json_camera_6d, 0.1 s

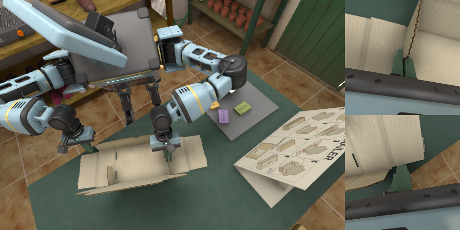R -361 149 752, 11 68 73, -98 17 -2, 0. L -16 181 723, 13 82 56, -99 17 -3, 2. Base. Camera 734, -7 -49 -87
{"right": {"position": [-0.361, 0.149, 0.752], "rotation": [0.139, 0.713, -0.687, -0.985, 0.174, -0.019], "gripper": 0.000}, "left": {"position": [-0.016, 0.181, 0.723], "rotation": [0.116, 0.544, -0.831, -0.985, 0.171, -0.025], "gripper": 0.002}, "base": [0.000, 0.000, 0.000]}

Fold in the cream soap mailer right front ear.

{"right": {"position": [-0.352, 0.121, 0.772], "rotation": [0.133, 0.719, -0.683, -0.986, 0.164, -0.018], "gripper": 0.000}, "left": {"position": [-0.013, 0.191, 0.737], "rotation": [0.119, 0.545, -0.830, -0.984, 0.175, -0.026], "gripper": 0.000}, "base": [0.000, 0.000, 0.001]}
